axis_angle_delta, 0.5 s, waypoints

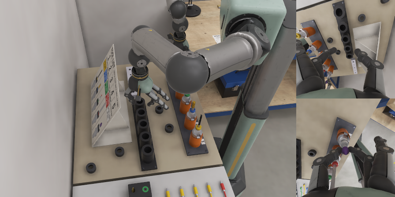R 284 -119 1027, -7 -6 -100, -71 -70 9, 12, tips 0 -17 144, 23 78 145, 0 13 145, -23 86 142. L 416 281 1135, -2 -1 -100, 100 0 -2, 46, tips 0 33 145, 23 -103 129, 0 -31 147, -23 -102 129. Base. Camera 289 984 1951, 9 -66 -74, -99 -15 1

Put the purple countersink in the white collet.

right position: 0.0 0.1 -0.2; rotation: 0.45 -0.89 -0.01 0.1; gripper: 0.1; thumb: 0.0 1.1 -0.4; index: 0.0 0.1 0.0; middle: 0.0 -1.5 -0.7; ring: 0.0 0.3 -0.2
left position: 0.0 0.0 0.4; gripper: 4.6; thumb: 0.0 0.0 0.0; index: 0.0 0.0 0.0; middle: 0.0 0.0 -0.1; ring: 0.0 0.0 0.1
base: 0.0 0.0 0.0
